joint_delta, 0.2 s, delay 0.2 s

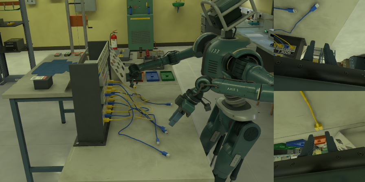R joints 46 55 -53 80 25 -102 110, 469 -550 910, -7 -71 -70, 100 -9 0, 31. L joints 106 96 -103 128 79 -59 19, 422 368 1058, 57 -15 -81, 26 97 1, 25. Torso joints 442. Base. Camera 696 1397 1615, -12 -92 -37, -99 14 -3

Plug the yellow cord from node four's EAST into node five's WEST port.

R475501502454495566496500 B500500500
